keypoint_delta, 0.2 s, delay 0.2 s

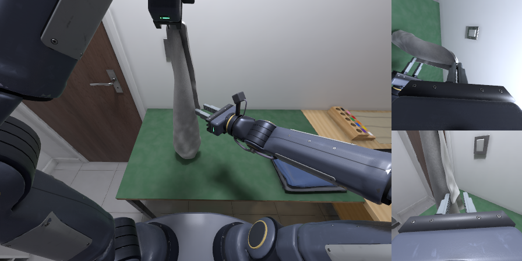R 24 338 395, -66 21 72, 74 0 67, 31. L -46 82 401, 1 67 75, 4 -74 67, 3. Base. Head 0 49. Camera 1461, 0 75 66, 100 0 0

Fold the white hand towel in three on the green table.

R498500507505501505494501496 L500500500500503497500496503 B500500500
